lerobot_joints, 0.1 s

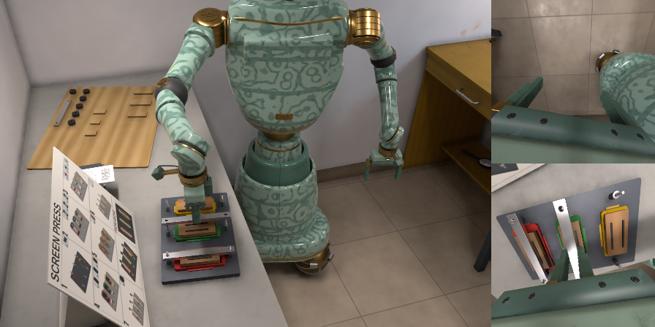R joints 84 23 -62 48 104 -118 143, 653 -266 878, -1 -1 -100, -99 -12 1, 17. L joints -41 27 5 97 43 -55 13, 83 406 527, 1 0 -100, 0 -100 0, 110. Torso joints 266. Base. Camera 1552 -152 1744, -79 1 -61, 1 100 0
{"right_j1.pos": 84.1, "right_j2.pos": 23.0, "right_j3.pos": -61.9, "right_j4.pos": 48.4, "right_j5.pos": 103.8, "right_j6.pos": -117.7, "right_j7.pos": 142.8, "right_grip.pos": 16, "left_j1.pos": -40.9, "left_j2.pos": 27.0, "left_j3.pos": 5.3, "left_j4.pos": 97.3, "left_j5.pos": 43.1, "left_j6.pos": -54.7, "left_j7.pos": 12.7, "left_grip.pos": 100, "t1.pos": 266.2, "forward.pos": 0.0, "left.pos": 0.0, "turn_left.pos": 0.0}

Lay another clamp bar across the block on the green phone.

{"right_j1.pos": 83.3, "right_j2.pos": 23.1, "right_j3.pos": -62.1, "right_j4.pos": 48.7, "right_j5.pos": 102.6, "right_j6.pos": -116.5, "right_j7.pos": 142.5, "right_grip.pos": 10, "left_j1.pos": -40.9, "left_j2.pos": 27.0, "left_j3.pos": 5.2, "left_j4.pos": 97.3, "left_j5.pos": 43.1, "left_j6.pos": -54.6, "left_j7.pos": 12.6, "left_grip.pos": 100, "t1.pos": 266.2, "forward.pos": -0.1, "left.pos": -0.1, "turn_left.pos": 0.0}
